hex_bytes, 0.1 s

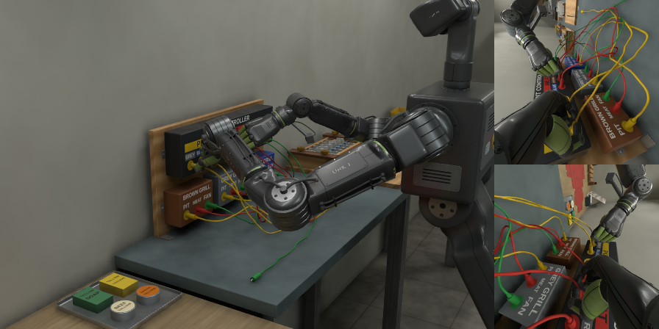R -14 455 1701, -64 67 39, -52 0 -85, 0, tips 18 36 107, 19 57 108, 7 43 74, -10 40 66, -21 39 59. L -127 455 1523, -63 67 38, -52 0 -85, 0, tips 17 -36 107, 18 -58 108, 6 -43 74, -10 -40 66, -21 -39 59. Base. Camera 653, 0 28 96, 100 0 0

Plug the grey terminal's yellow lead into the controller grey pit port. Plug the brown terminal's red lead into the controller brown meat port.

7EE7FE802800800800FFF8008008008037F17FF8008008008008008008008008007EF80480B800800800FFF80080080080E80E800800800800800800800800800800800800800
